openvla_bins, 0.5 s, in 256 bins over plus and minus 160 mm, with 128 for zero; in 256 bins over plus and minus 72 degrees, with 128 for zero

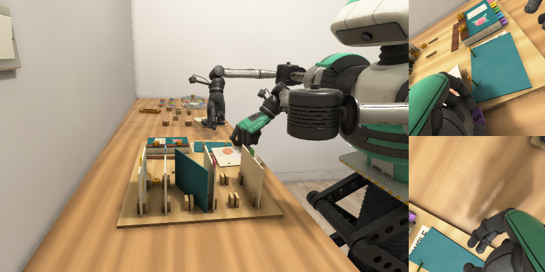R 33 -52 955, 1 71 -70, -5 70 71, 20, tips 15 29 124, 24 64 125, 7 64 125, -10 40 66, -22 39 59. L 140 39 850, -7 90 43, 95 -7 29, 11, tips 18 -29 106, 18 -65 107, 6 -45 64, -10 -42 58, -22 -41 52. Base. Camera 330, 3 -95 -32

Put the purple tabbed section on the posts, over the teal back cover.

128 128 128 128 128 128 54 128 128 128 128 128 128 128 128 128 128 128 128 128 128 128 131 110 114 154 127 135 0 128 128 128 128 128 128 128 128 128 128 128 128 128 128 128 128 128 128
